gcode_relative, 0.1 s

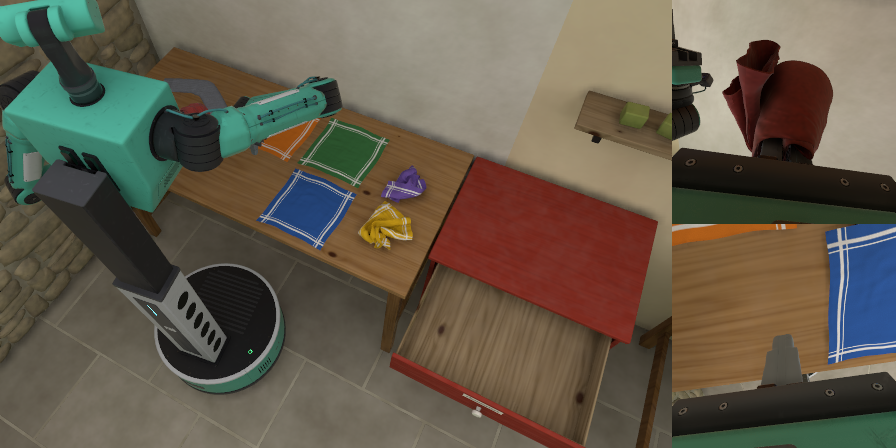R 455 -119 980, -1 0 -100, -14 -99 0, 0. L 462 115 1092, 83 -55 -7, 55 83 -1, 5. Base. Camera -537 -849 2385, 48 20 -85, 34 -94 -4

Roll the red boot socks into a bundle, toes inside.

T1 G91 G1 X0.0 Y0.0 Z0.0 A0.0 B0.0 C0.0 S0.4
T2 G91 G1 X0.0 Y0.0 Z0.0 A0.0 B0.0 C0.0 S0.0
